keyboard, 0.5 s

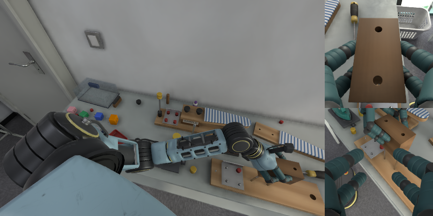R 441 418 29, -51 53 68, 80 0 60, 36, tips 19 -26 131, 19 26 131, -19 26 131, -19 -26 131. L 387 491 160, 79 57 -21, -26 0 -97, 44, tips 19 29 130, 19 -31 131, -19 -31 131, -19 30 131. Base. Head 43 49. Camera 1472, 0 75 66, 100 0 0

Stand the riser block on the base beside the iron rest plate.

R> x1 L> d4 f6 s1 x15
